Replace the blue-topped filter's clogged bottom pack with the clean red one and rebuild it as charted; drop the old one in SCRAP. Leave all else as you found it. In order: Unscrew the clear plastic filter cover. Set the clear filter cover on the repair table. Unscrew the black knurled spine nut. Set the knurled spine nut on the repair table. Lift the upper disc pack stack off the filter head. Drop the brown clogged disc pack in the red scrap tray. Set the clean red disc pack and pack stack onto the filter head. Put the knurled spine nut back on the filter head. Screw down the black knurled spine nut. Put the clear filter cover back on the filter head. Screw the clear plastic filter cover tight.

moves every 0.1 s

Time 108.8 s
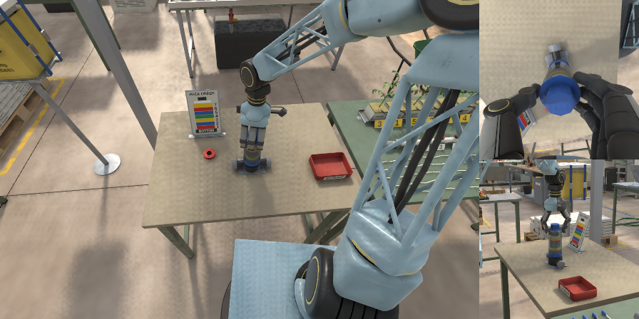C554 R514658391500600500491500400067t500456676i530534677m500546678r470536678e564515317

R499498499500453500500
R499498499500455500500
R500498499500470500500
R500498499500488500500
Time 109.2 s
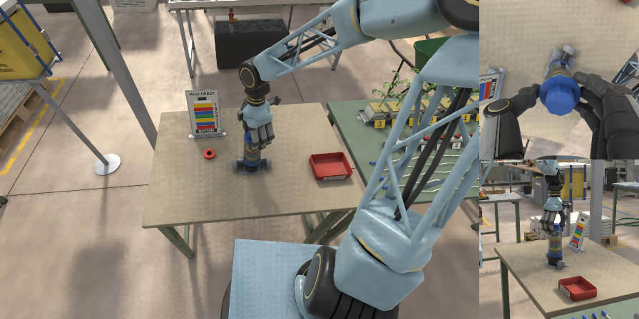C554 R514658391500600500550500413067t500456676i530534677m500546678r470536678e571518320

hold
hold
Rt500514497i500495499m500492499r500495499e507502502
Rt500502500i500499500m500499500r500499500
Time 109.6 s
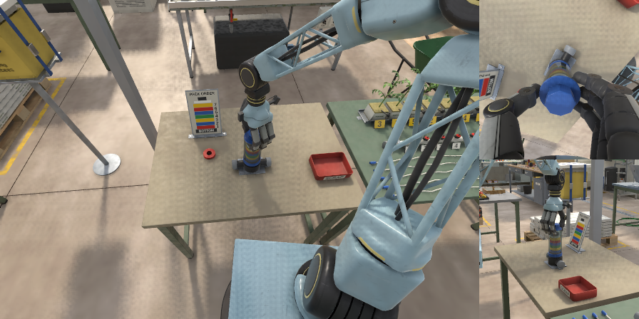C554 R514658391501600500552500415067t500456676i530534677m500546678r470536678e573518321

Rt500499500i500501500m500501500r500501500
R500498499500500500500
Rt500500499i500501500m500501500r500501500
Rt500499500i500501500m500501500r500501500
